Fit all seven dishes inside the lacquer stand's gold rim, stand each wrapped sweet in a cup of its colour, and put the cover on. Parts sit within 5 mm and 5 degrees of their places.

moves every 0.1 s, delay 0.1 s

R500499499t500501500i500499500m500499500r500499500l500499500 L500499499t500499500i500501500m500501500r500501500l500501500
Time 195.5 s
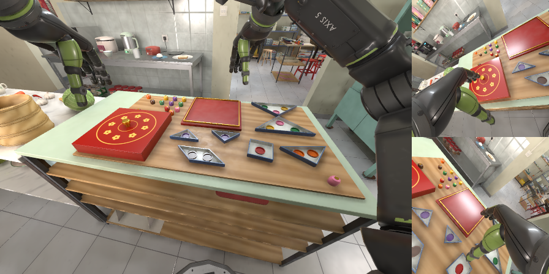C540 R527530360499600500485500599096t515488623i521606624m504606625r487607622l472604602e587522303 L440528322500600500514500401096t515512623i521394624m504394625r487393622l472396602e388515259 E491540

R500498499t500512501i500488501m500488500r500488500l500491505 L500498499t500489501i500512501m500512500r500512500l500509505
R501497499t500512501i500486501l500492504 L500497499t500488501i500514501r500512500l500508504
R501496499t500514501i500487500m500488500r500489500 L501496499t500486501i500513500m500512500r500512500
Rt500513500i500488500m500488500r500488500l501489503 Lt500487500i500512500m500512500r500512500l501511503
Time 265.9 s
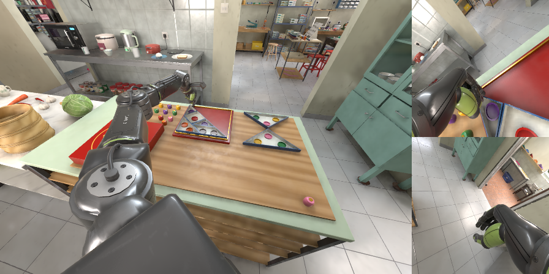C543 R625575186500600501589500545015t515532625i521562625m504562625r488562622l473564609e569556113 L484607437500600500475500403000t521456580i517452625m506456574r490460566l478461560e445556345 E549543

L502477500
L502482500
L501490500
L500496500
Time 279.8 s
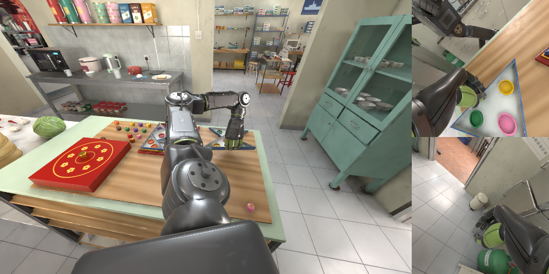C537 R587577126500600500600500492015t515532625i521562625m504562625r488562622l473564609e501558092 L529605370499600499531501595000t517459624i522445625m504449625r487454621l472450609e478551356 E580537

L501479500e500496499
L501487500e502494500
Le501495500
hold
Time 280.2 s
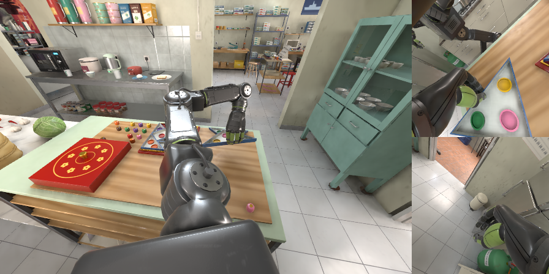C537 R587577126500600500600500492015t515532625i521562625m504562625r488562622l473564609e501558093 L529599370499600499531501595000t516458624i517444625m504449625r488455620l472450609e478550356 E580537

hold
hold
Lt501470484m501509496r501501500 B496502505
B486507519
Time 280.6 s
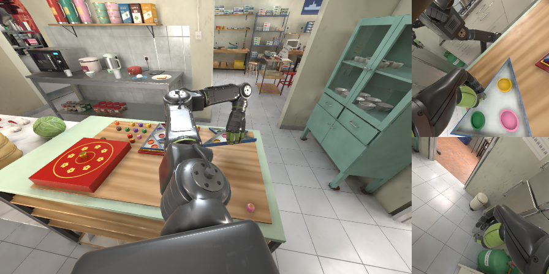C537 R586577126500600500600500492015t515532625i521562625m504562625r488562622l473564609e500558093 L529599370499600499531501595000t516458624i517444625m504449625r488455620l472450609e478550356 E580537

B473513537
B462517551
B459518554
B465515547
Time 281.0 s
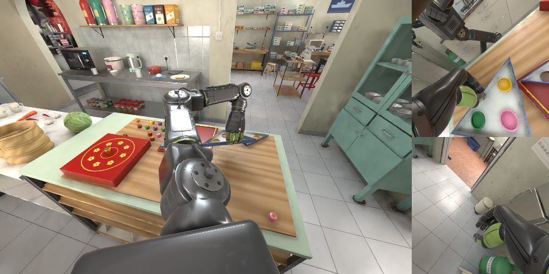C537 R586577126501600500600500492015t515532625i521562625m504562625r488562622l473564609e500558092 L528600370499600499531501595000t516458624i517444625m504450625r489455620l472450609e478549355 E580537

Lt500470484i503520491m501508496r500501499 B477510531
hold
hold
hold
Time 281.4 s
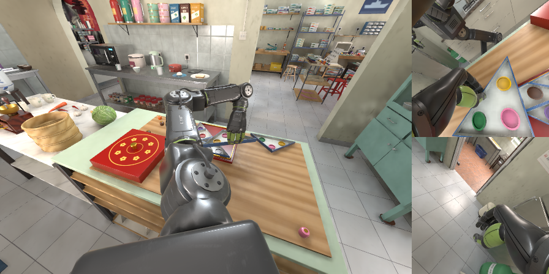C537 R588577125500600500600500491015t515532625i521562625m504562625r488562622l473564609e503557092 L531599369499600499531501595000t516458624i516445625m504450625r489456620l472450609e480550356 E580537

hold
Lt499470484i503520491
hold
hold
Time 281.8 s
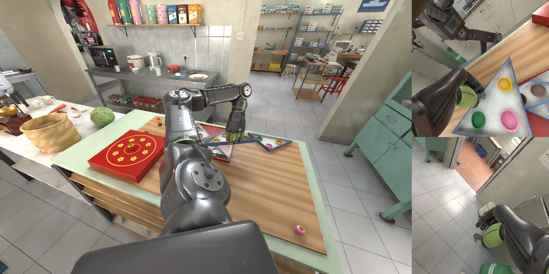C537 R587577126501600500600500492015t515532625i521562625m504562625r488562622l473564609e501558092 L529600370499600499531501595000t517459624i522446625m505449626r488454621l472450609e479550355 E580537

Lt497469484i498514494r500503498
hold
hold
L500499503500496500500
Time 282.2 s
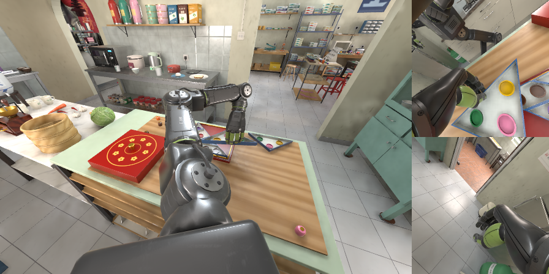C537 R587577126500600500600500492015t515532625i521562625m504562625r488562622l473564609e501558093 L529599370499600499531501595000t516459624i521446625m505449626r487454620l472450609e478550356 E580537

L499499508501490500500i499515494r501504498
L497498514501483500500
L497498519501477500500
L497498522501473500500
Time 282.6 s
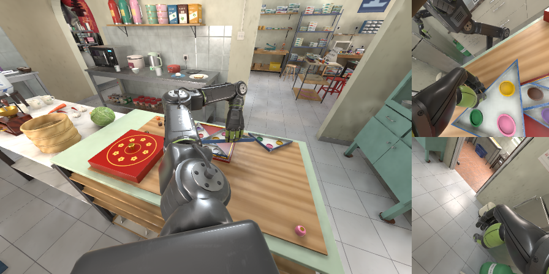C537 R587577126500600500600500492015t515532625i521562625m504562625r488562622l473564609e501558093 L528599376499600499508501600000t516460624i522446625m505449626r487454620l472450609e477549355 E580537

L497499523502471500500i498513494m500508496r502505498
L496499523502470500500
L496498523501470500500
L496498523501471500500
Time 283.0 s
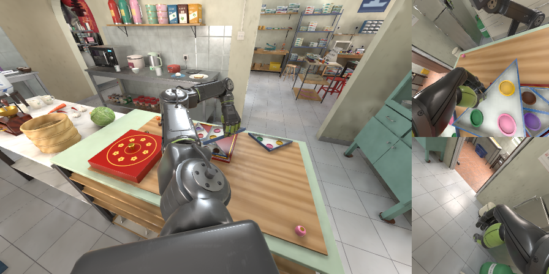C537 R587577126500600500600500492015t515532625i521562625m504562625r488562622l473564609e501558092 L527600386499600500464500593000t516460624i522446625m504449626r489454621l472450609e475548354 E580537

L497498523502471500500
L497498524502470501500
L497498524501470501500
L497498523501471500500
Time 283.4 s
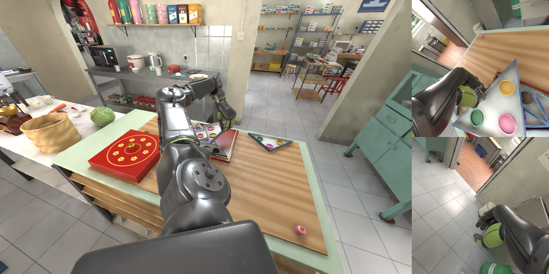C537 R587577126500600500600500492015t515532625i521562625m504562625r488562622l473564609e501558092 L525600396498600500427498568000t516460624i522446625m504449626r489454621l472450609e473547354 E580537

L497498523502471500500
L497498523502471501500
L497498523501471501500
L497498523501471501500
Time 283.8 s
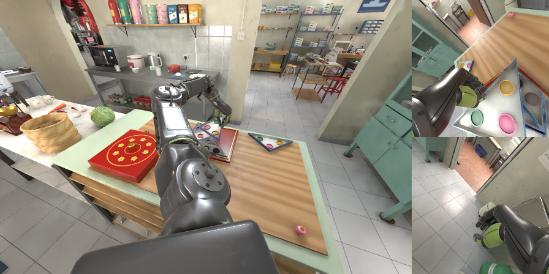C537 R587577126500600500600500492015t515532625i521562625m504562625r488562622l473564609e501558092 L524600407497600499405497531000t516460624i522446625m504449626r489454621l472450609e470545352 E580537

L496498524501470501500t497469484i498514494m500507497r500505496
L497498523501470500500
L497498523501471500500
L497497523501471501500
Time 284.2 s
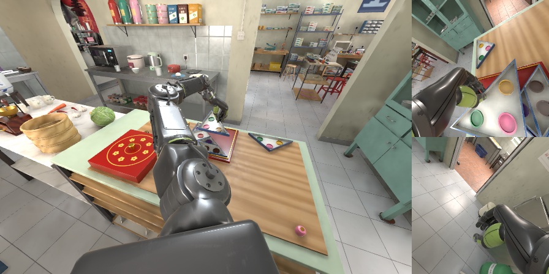C537 R587577126500600500600500492015t515532625i521562625m504562625r488562622l473564609e501558092 L522600417497600498401497487000t516459624i521445625m503450626r488455619l472450609e467543351 E580537

L497497523500471501500t497469483i499515493m501506497
L498497523500471501500
L498499523501471501500
L498503522501471500500t497470484i500517493
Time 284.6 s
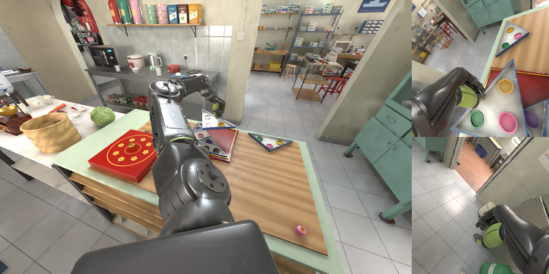C537 R587577126500600500600500492015t515532625i521562625m504562625r488562622l473564609e501558092 L520600428496600496416495446000t516459624i519445625m503449626r488455619l472450609e469541351 E580537

L498509521500473500500
L498519518500477500500
L499527514500482501500t497470484i502519491
L500526507500490501500
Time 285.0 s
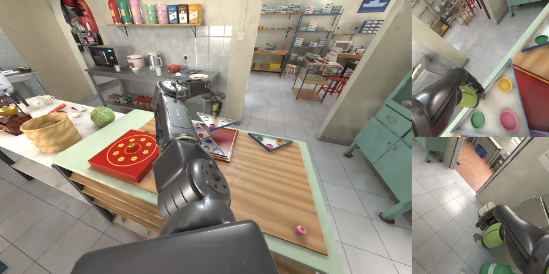C537 R587577126500600500600500492015t515532625i521562625m504562625r488562622l473564609e501558092 L519608436498600494440494420000t515459624i519445625m503449626r488456619l472450609e474543353 E580537

L500519502
L500508500501499500500t496469484i499515494
L501501499i498513494
hold
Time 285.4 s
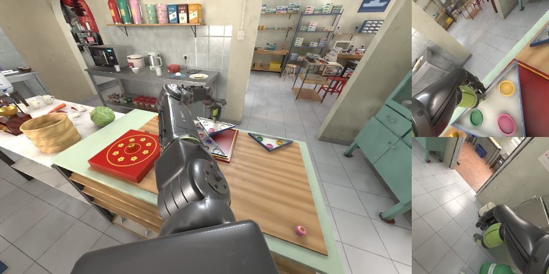C537 R587577126500600500600500492015t515532625i521562625m504562625r488562622l473564609e501558092 L519614437499600495443495418000t515460624i521446625m503449626r487454619l472450609e475544354 E580537

hold
Li500516493r502505498
L501499499499500501500
hold
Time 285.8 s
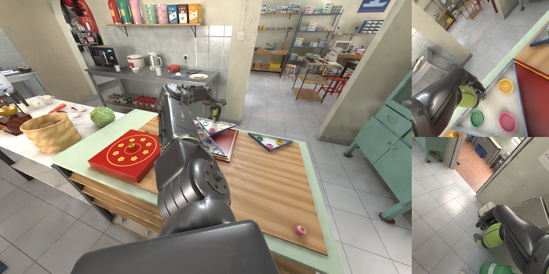C537 R587577126500600500600500492015t515532625i521562625m504562625r488562622l473564609e501558092 L519614437498600494443494418000t515459624i520445625m503449626r489455620l472450609e475545354 E580537

hold
Lt495470484r500503498
hold
L501497499
L502497498r501505497
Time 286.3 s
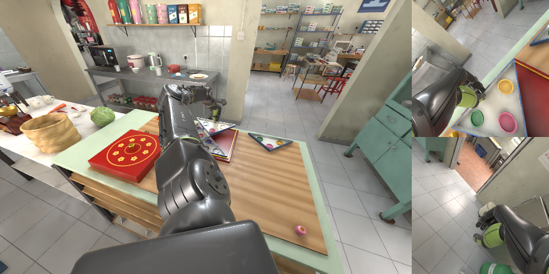C537 R587577126500600500600500492015t515532625i521562625m504562625r488562622l473564609e501558092 L519614437498600494443494418000t515459624i520445625m503449626r488455620l472450609e475545354 E580537

hold
hold
hold
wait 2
L501499499e497507500
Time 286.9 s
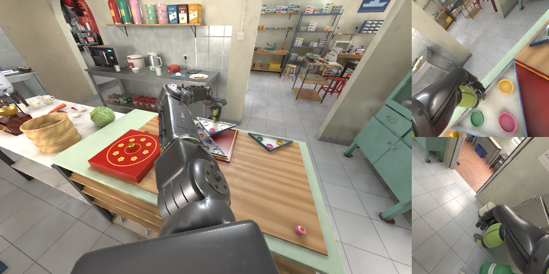C537 R587577126500600500600500492015t515532625i521562625m504562625r488562622l473564609e501558092 L519614436498600494443494418000t515459624i520445625m503449626r488455619l472450609e475544354 E580537

Le496509500
hold
Le497506499
L503499504499500500500
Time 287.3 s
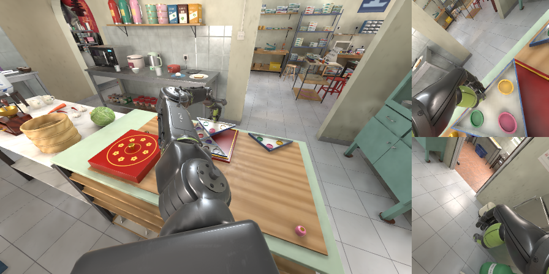C537 R587577126500600500600500492015t515532625i521562625m504562625r488562622l473564609e501558092 L519614436498600494443494418000t515459624i520445625m503449626r488455619l472450609e474547354 E580537

L507499509497501500500
L508500512497501501500
L509501512497501501500
L507501513498501501500
